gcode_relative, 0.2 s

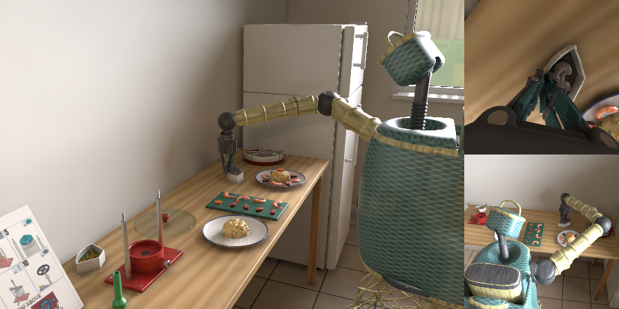R 840 -303 47, 0 -1 -100, -82 -58 0, 5. Base. Camera 35 1391 717, 40 -87 -30, -91 -42 0

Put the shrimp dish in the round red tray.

G91 G1 X-0.7 Y-0.7 Z11.0 A0.0 B0.0 C0.0 S0.0
